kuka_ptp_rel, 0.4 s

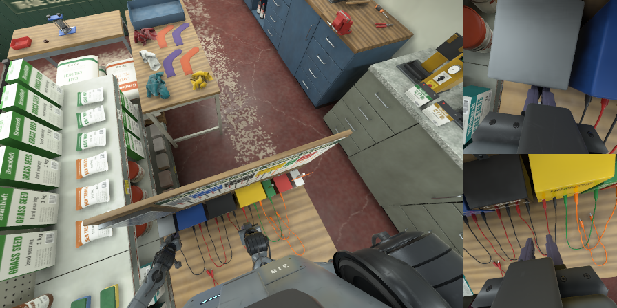R joints -23 19 -68 113 74 -64 -6, 127 -69 218, 19 0 -98, 0 -100 0, 26. L joints -25 41 -38 87 7 -29 50, 207 322 65, 36 0 -93, 0 -100 0, 11. Torso joints 753. Base. Camera 213 -19 1061, 34 -12 -93, -33 -94 0

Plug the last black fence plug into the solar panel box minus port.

R: PTP_REL {A1 0.13, A2 -0.07, A3 0.06, A4 -0.03, A5 -0.01, A6 -0.07, A7 -0.06}
L: PTP_REL {A1 0.55, A2 -0.16, A3 -0.18, A4 -0.21, A5 0.89, A6 0.06, A7 -0.94}
L: GRIP(26.0)
SET_base({forward -0.3, left 0.0, turn_left 0.04})
